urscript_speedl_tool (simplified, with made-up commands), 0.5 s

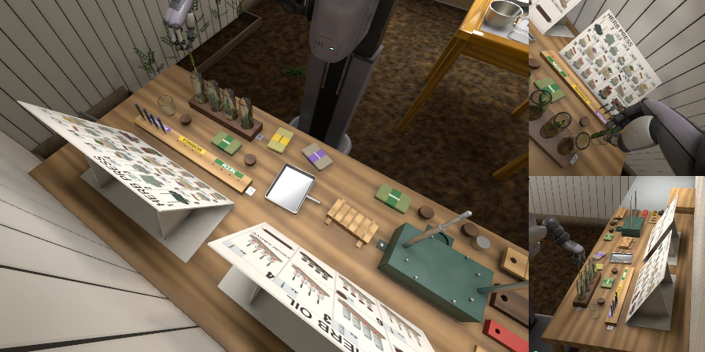R -204 429 638, 0 100 0, -58 0 -82, 2, tips 13 32 104, 20 46 105, 5 46 106, -8 35 50. Base. Camera 652, 0 87 49, 100 0 0

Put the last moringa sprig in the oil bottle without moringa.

speedl(in_tool([0.003, 0.000, 0.145, 0.00, 0.00, 0.00]), a=5)
rq_move(255)
set_thumb([0.000, -0.002, 0.001])
set_index([0.000, 0.000, 0.000])
set_middle([0.000, 0.000, 0.000])
set_ring([0.000, 0.000, 0.002])
set_base([0.000, 0.000, 0.000])
